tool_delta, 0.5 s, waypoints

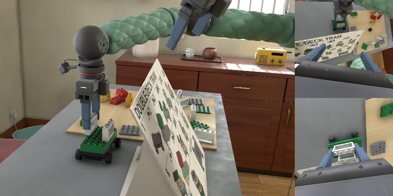R -134 345 874, 0 100 0, 18 0 98, 63. L 87 92 750, -32 87 38, 54 -16 83, 110. Base. Camera 440, 2 30 95, 100 -5 0

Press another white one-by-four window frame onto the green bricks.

R500500508500500500487 B500500500
